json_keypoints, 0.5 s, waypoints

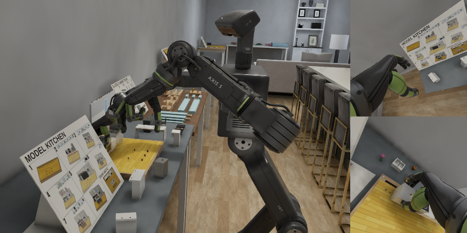R 599 44 69, 1 0 -100, 100 -2 1, 45, tips 15 16 124, 23 75 125, 6 76 125, -10 43 56, -22 42 51. L 300 499 317, -1 0 -100, -98 -17 1, 73, tips 15 -3 125, 24 -91 126, 7 -91 125, -10 -40 66, -21 -39 60. Base. Camera 90 1333 598, 13 -95 -28, -99 -15 4
{"right": {"points": [597.6, 44.6, 189.1, 566.3, 45.1, 68.9, 630.8, 43.8, 69.4], "thumb": [15.2, 16.0, 124.3], "index": [23.3, 75.4, 125.3], "middle": [6.1, 75.6, 125.2], "ring": [-9.9, 42.9, 55.5], "little": [-21.9, 41.8, 50.7]}, "left": {"points": [301.0, 498.8, 436.9, 254.2, 491.0, 317.2, 346.1, 507.2, 316.6], "thumb": [15.1, -2.7, 124.6], "index": [23.8, -91.2, 125.7], "middle": [6.7, -90.8, 125.4], "ring": [-10.1, -40.0, 66.0], "little": [-21.5, -38.8, 59.5]}, "base": [0.0, 0.0, 0.000]}

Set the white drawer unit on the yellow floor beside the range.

{"right": {"points": [597.6, 44.6, 188.7, 557.1, 45.3, 68.4, 640.1, 43.6, 69.1], "thumb": [15.2, 4.9, 124.5], "index": [23.6, 87.4, 125.3], "middle": [6.3, 87.5, 125.5], "ring": [-9.9, 40.9, 59.5], "little": [-21.9, 39.8, 54.7]}, "left": {"points": [301.2, 498.9, 436.8, 254.6, 491.1, 317.1, 346.2, 507.3, 316.5], "thumb": [15.0, -2.8, 124.6], "index": [23.8, -91.0, 125.7], "middle": [5.9, -91.5, 125.4], "ring": [-10.1, -39.9, 66.0], "little": [-21.3, -38.8, 59.6]}}
